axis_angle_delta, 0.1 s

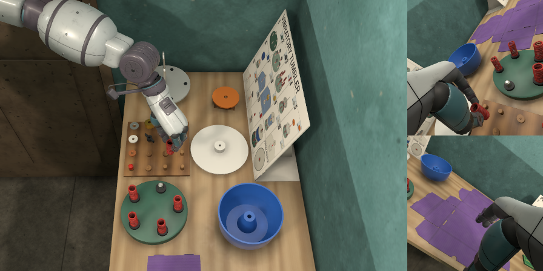R 563 -149 207, 0 -1 -100, 100 0 0, 119, tips 21 -14 152, 30 130 154, 6 130 154. L 750 377 111, 2 1 -100, -67 74 0, 6, tips 22 -39 153, 25 -76 155, 9 -55 79. Base. Camera 756 -258 1098, 7 55 -83, 100 -8 3

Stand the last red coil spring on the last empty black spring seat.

right position: 0.0 0.0 0.0; thumb: 0.0 0.0 0.0; index: 0.0 0.0 0.0; middle: 0.0 0.0 0.0
left position: -1.6 -4.9 0.5; rotation: -0.87 0.29 -0.39 0.4; gripper: 0.0; thumb: 0.2 -1.7 -0.5; index: 0.2 1.7 -0.6; middle: 0.0 0.0 -0.1
base: 0.0 0.0 0.0
